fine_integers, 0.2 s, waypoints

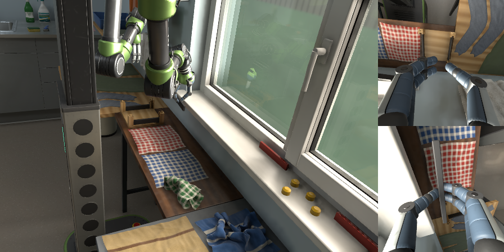R 366 181 230, -17 4 -98, -98 7 18, 3, tips 0 -10 144, 12 10 146, -12 11 146. L 218 470 347, 0 0 -100, 0 100 0, 16, tips 0 18 146, 12 -15 146, -12 -15 146. Base. Camera -201 -1037 822, 41 78 -48, 91 -41 10
36649,18134,22955,20664,-22222,-2323,337,0,-999,14408,1151,1037,14578,-1151,1059,14571,21773,47026,34742,-39,-31403,2,1586,0,1751,14567,1152,-1546,14649,-1152,-1546,14649,0,0,0

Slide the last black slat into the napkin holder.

35295,21829,20287,21294,-21585,-1788,0,0,1598,12898,1151,-1431,13204,-1151,-1342,13253,21731,47032,34738,-39,-31408,-3,1569,0,1703,14501,1151,-1556,14655,-1152,-1556,14655,9,-12,-2
